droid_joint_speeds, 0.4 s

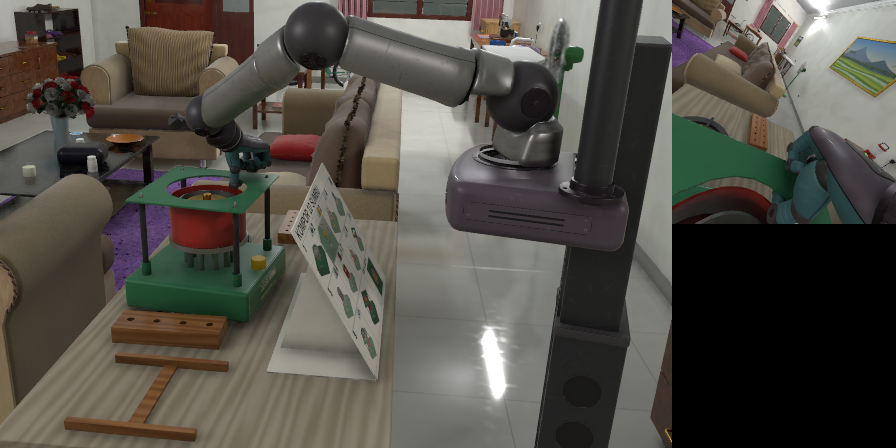R joints -27 75 -50 69 -3 58 104, 623 -148 221, -4 -25 -97, -15 -96 25, 9, tips 16 16 107, 20 37 68, 6 44 74, -9 34 64, -21 39 59. Torso joints 858. Base. Camera -3 1185 666, 28 -89 -35, -95 -31 3

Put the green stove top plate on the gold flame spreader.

[-0.03, -0.01, 0.02, -0.02, 0.01, 0.05, 0.01, 0.91, 0.000, 0.000, 0.000, 0.000, 0.000, 0.000, 0.000, 0.000, 0.000, 0.000, 0.000, 0.000, 0.000, 0.000, 0.000, 0.000, 0.000, 0.000, 0.000]
